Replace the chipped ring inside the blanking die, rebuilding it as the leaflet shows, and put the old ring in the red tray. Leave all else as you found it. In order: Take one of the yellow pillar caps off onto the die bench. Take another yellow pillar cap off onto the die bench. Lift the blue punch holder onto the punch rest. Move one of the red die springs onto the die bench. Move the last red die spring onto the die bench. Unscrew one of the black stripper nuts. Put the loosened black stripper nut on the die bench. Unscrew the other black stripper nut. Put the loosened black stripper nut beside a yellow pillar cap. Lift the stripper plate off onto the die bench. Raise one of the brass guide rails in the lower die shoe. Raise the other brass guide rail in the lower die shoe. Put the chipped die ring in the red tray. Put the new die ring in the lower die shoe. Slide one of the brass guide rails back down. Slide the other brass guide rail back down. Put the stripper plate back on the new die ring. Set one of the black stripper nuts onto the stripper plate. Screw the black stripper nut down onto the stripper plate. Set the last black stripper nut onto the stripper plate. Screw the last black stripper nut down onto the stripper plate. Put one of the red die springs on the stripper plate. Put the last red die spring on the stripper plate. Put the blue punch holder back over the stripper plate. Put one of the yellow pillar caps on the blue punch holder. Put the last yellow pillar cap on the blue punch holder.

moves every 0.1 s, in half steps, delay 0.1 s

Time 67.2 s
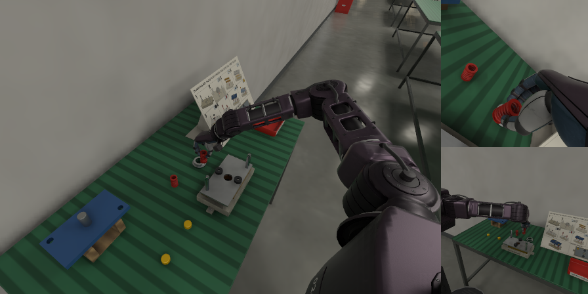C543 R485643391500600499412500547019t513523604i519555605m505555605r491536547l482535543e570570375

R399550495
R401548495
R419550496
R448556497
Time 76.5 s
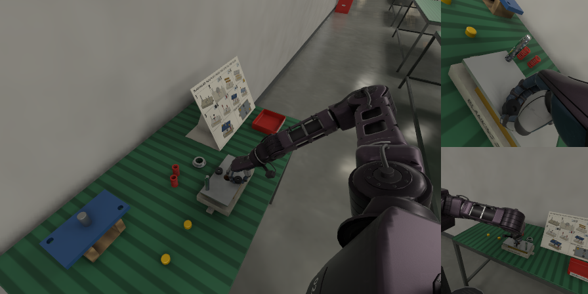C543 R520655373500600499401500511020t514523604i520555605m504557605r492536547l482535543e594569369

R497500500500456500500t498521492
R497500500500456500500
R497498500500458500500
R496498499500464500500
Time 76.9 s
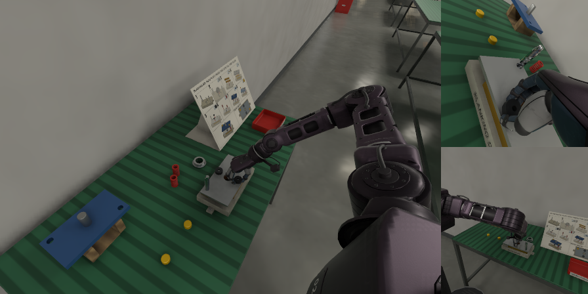C543 R521655374500600500402500482020t515523604i520555605m505556605r492536547l482535543e593570369

R496498499500478500500
Rt496522492
hold
hold
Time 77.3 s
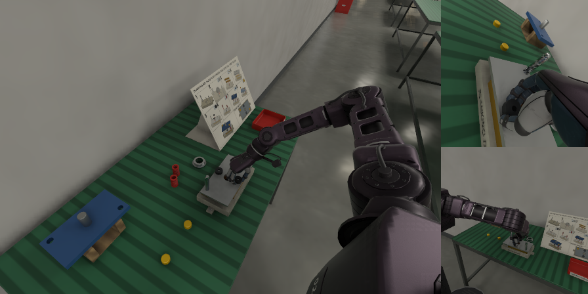C543 R521655374500600499406499466020t514523604i520555605m505556605r492536547l482535543e591570370

Rt498513496i499494498m500494498
Rt500502500i500499500m500499500
Rt501498500i500502500m500502500
Rt500497500i500504500m500504500
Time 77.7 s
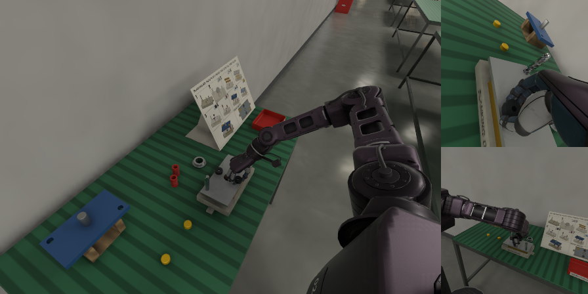C543 R520655374500600500406499466023t514521604i521556605m505557605r492536547l482535543e591570370

Rt499494500i500507500m500507500r500499501l500500501
Rt498494500i499507500m500505500r500498503l501498502
Rt498496500r500499505l501498504
Rt499499500i500501500m501500500r500499504l500499503
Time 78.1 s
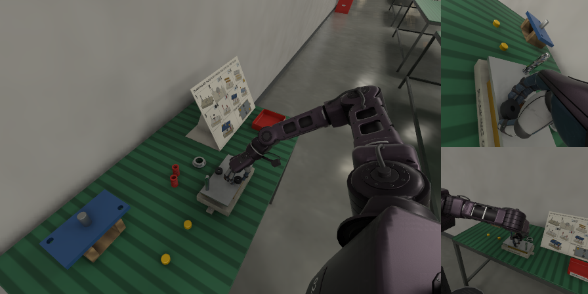C543 R520655374500600500406500466035t514515604i520563605m505563605r492534549l482534544e591570370

R494498495t499494500i500507500m501507500l500500502
R479496491r500500502l500500501
R469496490t500495500r500500502l500500501
R469496500l500500501
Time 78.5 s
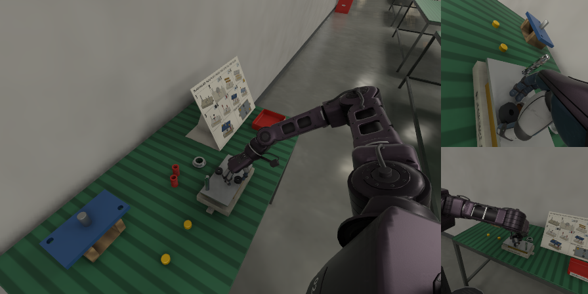C543 R518655373500600499406500466047t512509604i520570605m506569605r492534553l482533547e590571370

R472498509r500500502l500500501
R470498509l501500501
R469498500t498508500l501500501
R470498489t498510500r500500501l500500501
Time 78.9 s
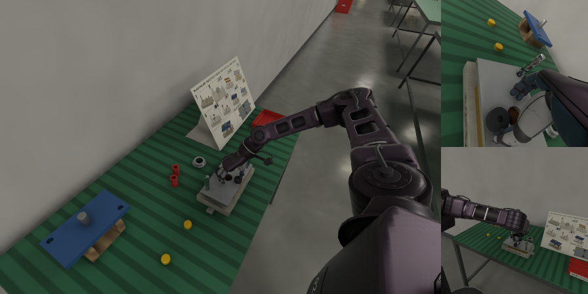C543 R513655375500600500406500466057t512501604i520570605m506570605r492534555l482533548e587572371

R476498478t501511500l500500502
R486498470t504511501
R496498466t507509501
R508500468t508505501
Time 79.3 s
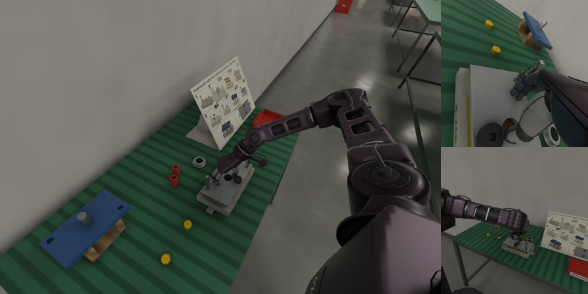C543 R509654371500600500406500466046t507511604i520570605m506570605r492534556l482533550e584574372

R520500475t508500500
R528502484t506497500
R529500496t503495500
R528500507t502492501
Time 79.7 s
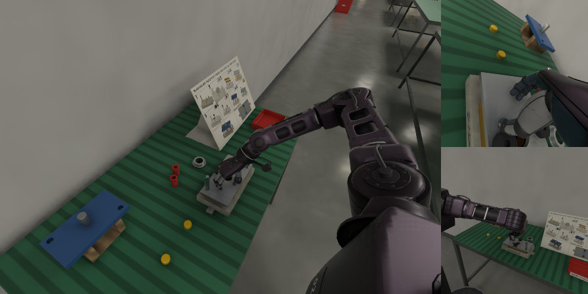C543 R512654367500600500406500466040t515518604i520570605m506570605r492534556l482533550e586573371

R523500516t500490501
R514502524t497488500
R503502528t494489500
R490500528t492492499
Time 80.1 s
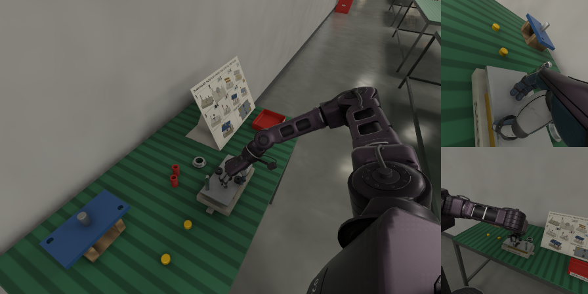C543 R516655370500600499406500466049t520509605i520570605m506570605r492534556l482533550e589571371

R480498522t490496499
R471498513t491501500
R468498502t492504500
R470498489t495506500
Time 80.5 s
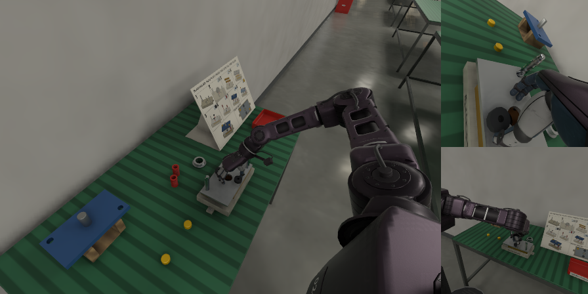C543 R513655374500600499406500466058t512500604i520570605m506570605r492534556l482533550e587572371

R475498480t498509500
R484498472t502509501
R495498468t505509501
R508498468t509508501
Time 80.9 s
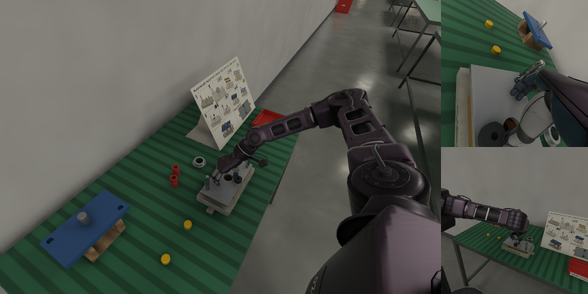C543 R509655372500600500406500466052t503506603i520570605m506570605r492534556l482533550e584574372

R517498473t511504501
R528500481t512499501
R532502495t510495501
R532504505t507491501
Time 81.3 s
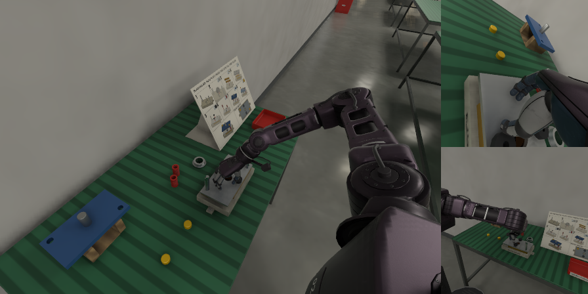C543 R512654367500600500406500465039t513518604i520570605m506570605r492534556l482533550e586573371

R525502517t503489501
R515502525t499488500
R503500528t495490500
R490500525t494493500
